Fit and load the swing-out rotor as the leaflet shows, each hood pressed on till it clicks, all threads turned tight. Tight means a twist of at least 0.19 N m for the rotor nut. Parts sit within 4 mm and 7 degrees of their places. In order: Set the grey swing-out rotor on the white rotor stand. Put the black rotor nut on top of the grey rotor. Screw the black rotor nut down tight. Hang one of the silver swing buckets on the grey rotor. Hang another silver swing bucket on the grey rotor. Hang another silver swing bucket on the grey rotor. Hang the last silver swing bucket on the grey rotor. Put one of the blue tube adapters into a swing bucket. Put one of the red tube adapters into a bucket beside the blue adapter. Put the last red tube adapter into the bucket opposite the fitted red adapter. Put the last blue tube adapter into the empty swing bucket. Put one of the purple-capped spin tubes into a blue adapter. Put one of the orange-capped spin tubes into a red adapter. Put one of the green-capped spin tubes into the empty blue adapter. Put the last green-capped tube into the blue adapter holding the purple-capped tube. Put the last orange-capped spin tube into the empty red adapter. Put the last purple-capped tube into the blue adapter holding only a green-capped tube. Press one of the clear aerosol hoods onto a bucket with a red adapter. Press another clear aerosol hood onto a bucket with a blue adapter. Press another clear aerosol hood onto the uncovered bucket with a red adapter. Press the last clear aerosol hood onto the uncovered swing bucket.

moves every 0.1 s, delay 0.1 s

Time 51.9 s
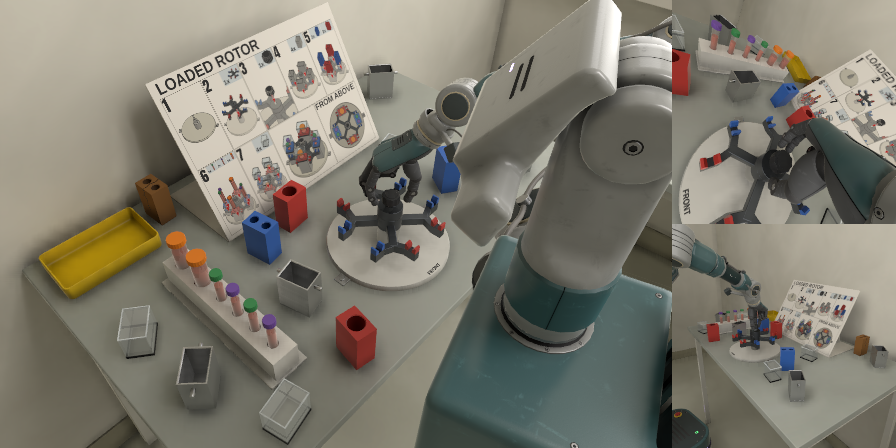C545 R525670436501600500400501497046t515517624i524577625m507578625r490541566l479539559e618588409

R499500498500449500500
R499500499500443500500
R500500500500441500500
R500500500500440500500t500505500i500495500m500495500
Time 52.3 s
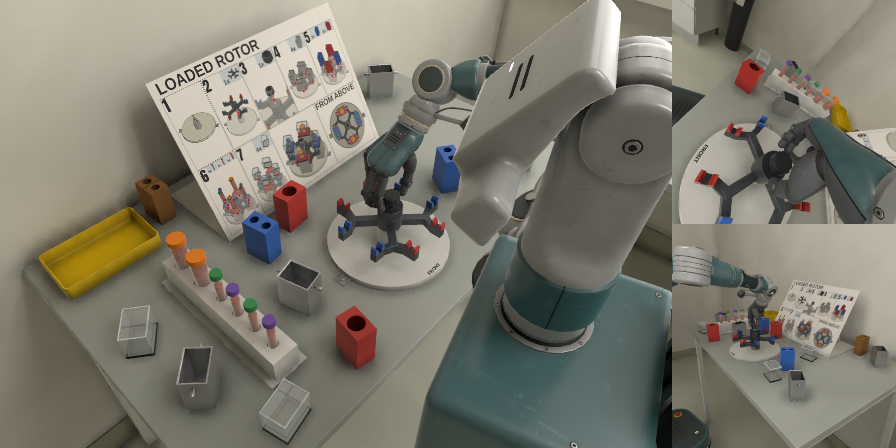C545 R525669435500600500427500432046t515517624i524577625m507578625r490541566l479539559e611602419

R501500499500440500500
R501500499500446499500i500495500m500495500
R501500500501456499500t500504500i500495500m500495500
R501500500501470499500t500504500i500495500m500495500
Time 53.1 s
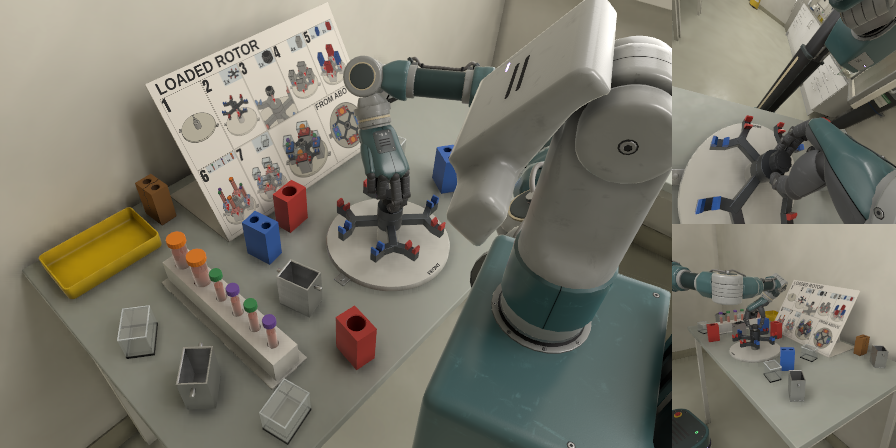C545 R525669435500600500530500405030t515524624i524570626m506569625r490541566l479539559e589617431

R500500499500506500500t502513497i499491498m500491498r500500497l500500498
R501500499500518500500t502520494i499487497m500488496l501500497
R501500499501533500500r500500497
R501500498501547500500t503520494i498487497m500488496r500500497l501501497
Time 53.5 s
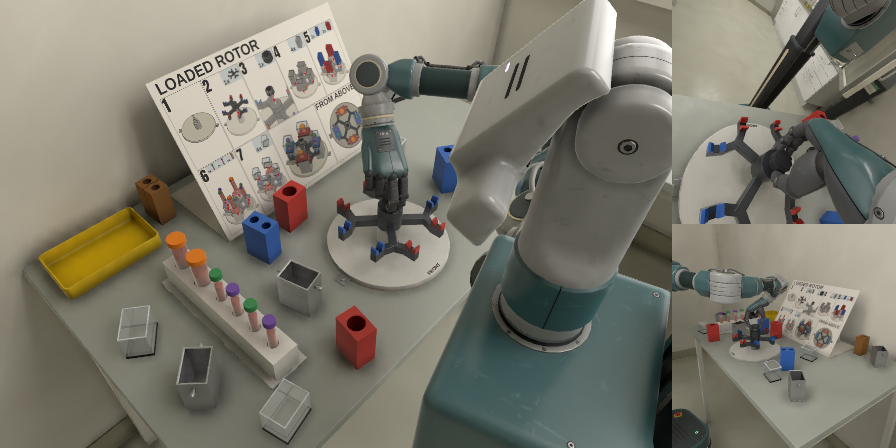C545 R525670435500600500513500401027t514526624i524568625m506568625r490541563l479539557e591616431

R500499498501556500500
R500499498500560500500t504521494r500500497l500500498e542470475
R500500499500561501500m499490497r500500497l500500498
R500500499501561501500
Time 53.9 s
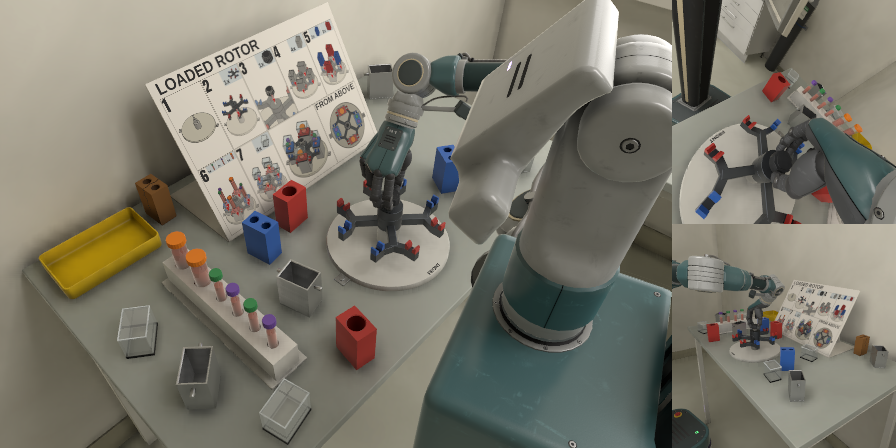C545 R525670436501600500437500422026t514525624i524567626m507566625r490540560l479540554e606605423

R500500498501556500500r500501497l500501498
R500500498500548501500
R500500499500542501500
R500500499501536500500r499501499l500501499
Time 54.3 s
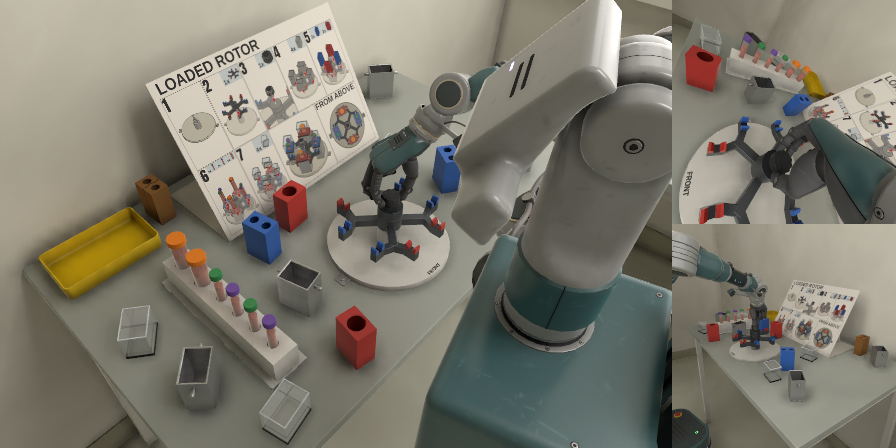C545 R525670436500600500401500488026t514526624i524567626m506566625r491541557l479541552e618592411

R499500498501529500500
R499500498501523500500
R499500498500520500500e489478498
R499500498500520500500
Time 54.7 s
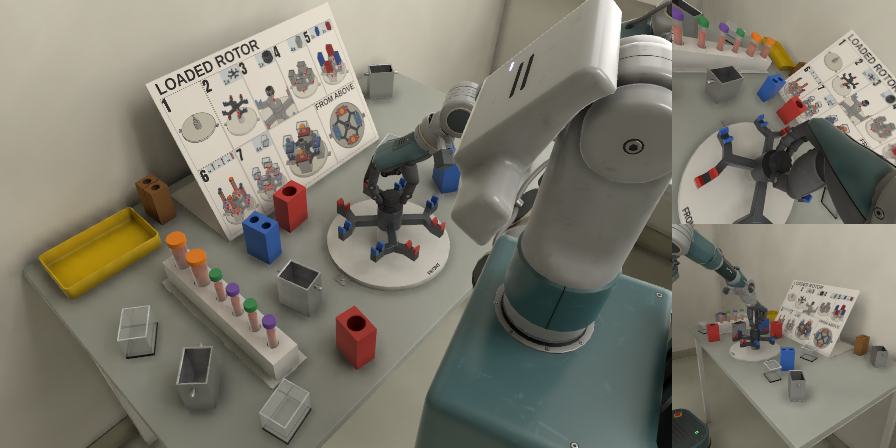C545 R525670436500600501404500528026t515525624i524567626m506566625r490542556l478542551e614577408

R499500498500521500500
R499500498500524500500
R499500498500531500500
R499500499500536500500
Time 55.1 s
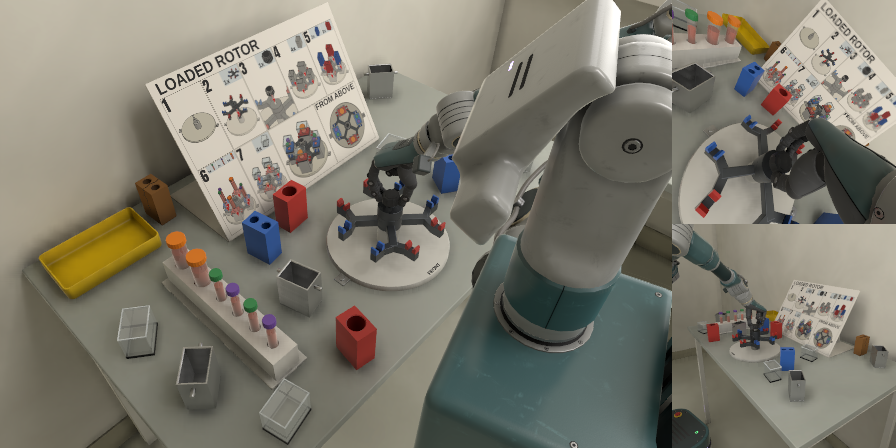C545 R525670436500600500418500557026t514525624i524567626m506566625r490542556l478542551e615578407

R499500499500541500500
R499500499501549500500
R499500499501555500500
R499500500500557500500
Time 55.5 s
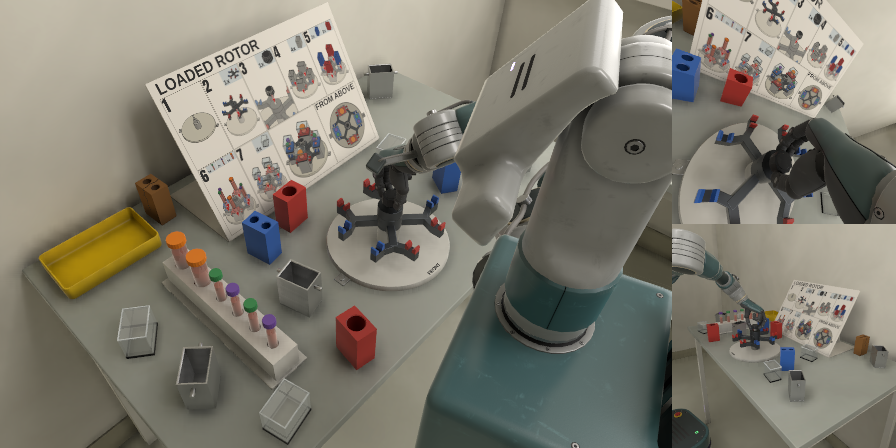C545 R525670435499600500479500598026t514525624i524567626m506566625r490542556l478542551e610596418

R499500500500555499500t503516496i499492498m500493498r500501499
R499500500500547498500t501505499i500498499m500498499r500501500
R499500499500532498500t501500500i500501500m500501500r500499500
R499499499500505499500t501500500i500502500m500502500r500499500
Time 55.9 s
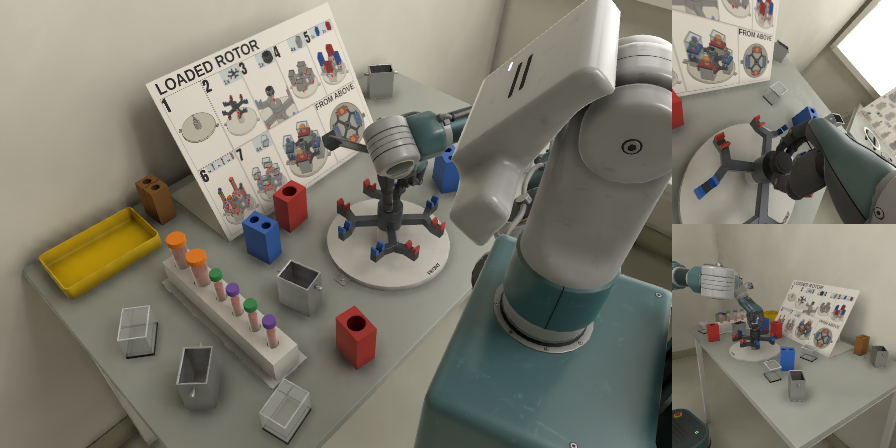C545 R525670436499600500543500590029t512523624i524567625m506567625r490542556l478542551e595614429

R499499499500479499500t502499500i500503500m500502500
R501499498500459499500t501499500i500503500m500502500
R501500498499448500500t501495500i500507500m500506500r500500502l500499501e545450469
R501499498499443500500t501492500i500508500m500509500l500499503
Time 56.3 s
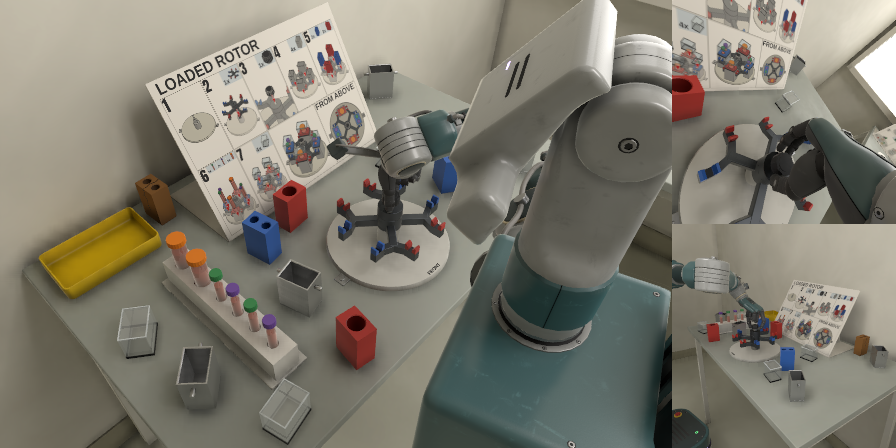C545 R525670436500600500504500600034t514521625i524570625m506569625r490542556l478542551e602607426

R501499498500444500500r500499506l500499503
R500499497500450500500t501498500r500499504l501498504
R500499498499456501500l501499505
R500500499499461501500r500500502
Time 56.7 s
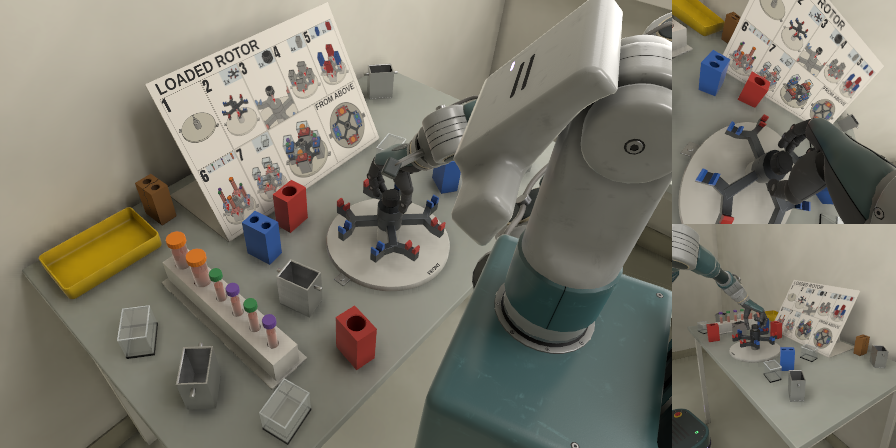C545 R525670435501600500434501575048t515515625i524577625m506578625r490540562l478539555e616588411

R500499500500469501500m501500500r500500502
R499499500500477501500r500500502l500500502
R499499500500481500500r500500502e485478500
R500499500500483500500r500500502e494494501
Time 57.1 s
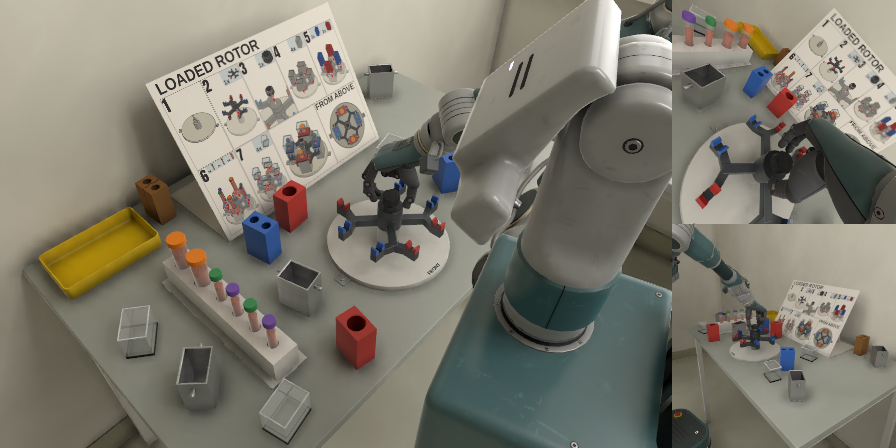C545 R525670435500600500409500541047t515516625i524577625m507578625r490540564l479539559e613575407

R500499500500483501500r500500502
R500500499500482501500
R500501498500480500500
R499500498500473499500
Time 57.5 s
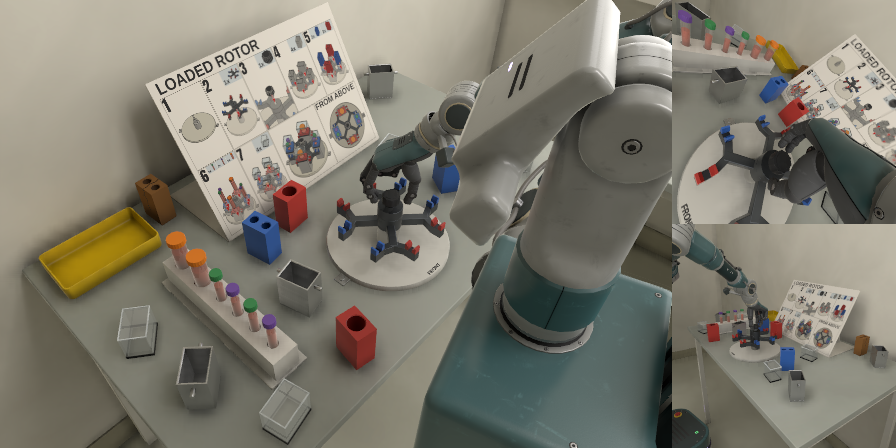C545 R525670436500600500401500517047t515516625i524577625m507578625r490540566l478539560e615578408

R499500497499465500500
R499499498499460500500
R499499499500452500500
R499500499500445500500t500503500i500497500m500497500
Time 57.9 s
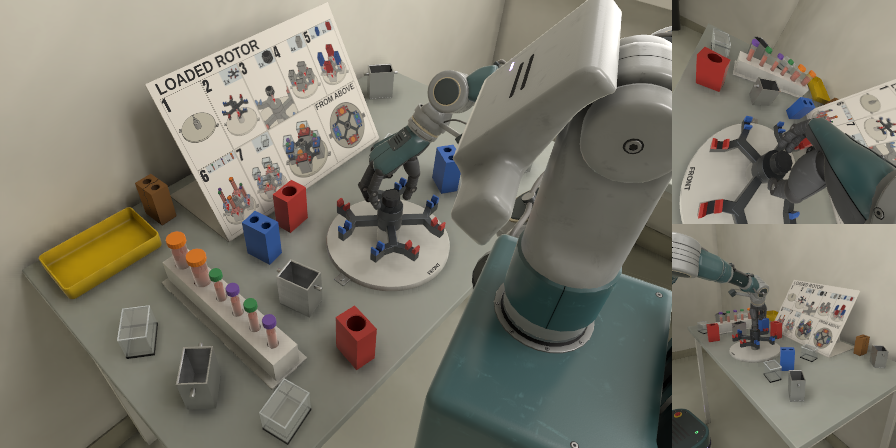C545 R525670435500600500410500456047t515516625i524577625m507578625r490540566l478539560e615597415

R499500499500441500500t500506500i500495500m500495500
R500500500500440500500i500495500m500495500
R501500500500440500500t500505500i500495500m500495500
R501500499500443499500t500505500i500495500m500495500
